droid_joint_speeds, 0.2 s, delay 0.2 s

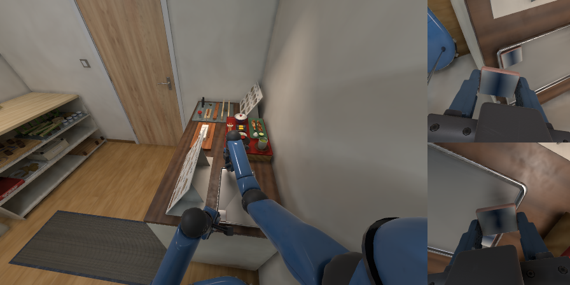R joints -2 41 68 0 -109 -107, 658 -200 893, 0 -1 -100, 95 31 0, 53. L joints -45 -1 136 0 -111 97, 344 -47 932, 29 -29 -91, 72 -56 41, 53. Torso joints 634. Base. Head -9 41. Camera 113 -13 1569, 75 -12 -65, -15 -99 0

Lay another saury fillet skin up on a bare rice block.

[0.18, 0.44, -0.24, 0.03, -0.11, 0.80, 0.44, 0.00, 0.00, 0.00, 0.00, 0.00, 0.00, 0.44, 0.000, 0.000, 0.000, 0.00, 0.00, 0.00]
